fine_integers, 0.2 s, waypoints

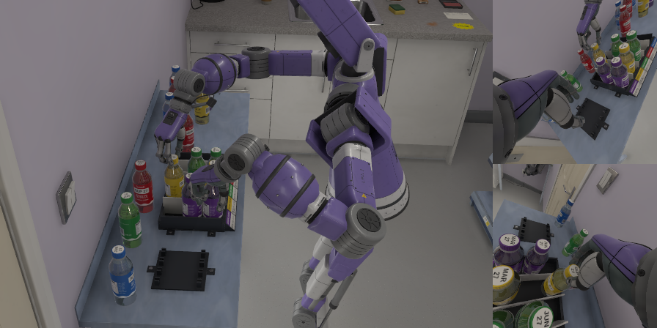R 485 167 190, 0 1 -100, 34 94 1, 24, tips 15 27 124, 24 66 126, 6 66 125, -10 43 56. L 302 400 244, 1 0 -100, -94 35 -1, 39, tips 15 -20 125, 24 -74 126, 6 -74 125, -10 -40 66. Base. Camera 0 1376 1082, 18 -80 -58, -97 -23 3
48545,16691,18953,5478,30919,199,2357,1504,2724,12421,2396,6564,12552,594,6599,12539,-983,4298,5586,30186,39997,24378,-17942,25745,-65,3896,1456,-1987,12452,2407,-7367,12565,630,-7398,12544,-977,-4004,6574,0,0,0

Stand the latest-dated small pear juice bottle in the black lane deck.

48505,16693,17816,5037,31012,189,881,1654,4825,11735,2183,5444,12235,567,5547,12136,-980,4260,5605,30141,39979,24391,-17938,25744,-69,3937,1462,-1993,12453,2404,-7429,12562,630,-7450,12542,-975,-4004,6566,-10,3,0
